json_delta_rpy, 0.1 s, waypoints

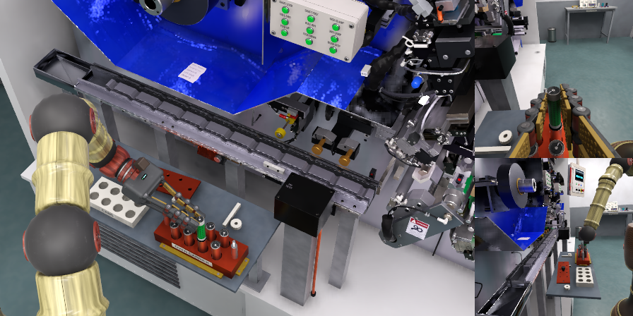R 455 255 157, 26 -90 -34, -96 -28 1, 19. Base. Camera -29 -457 1428, 42 47 -78, 73 -68 -2

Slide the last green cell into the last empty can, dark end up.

{"arm": {"position": {"x": 0.1, "y": -0.2, "z": -8.3}, "rotation": {"roll": 0.6, "pitch": -0.3, "yaw": 0.0}, "grip": 0.00}, "base": {"forward": -0.2, "left": 0.7, "turn_left": 0.0}}
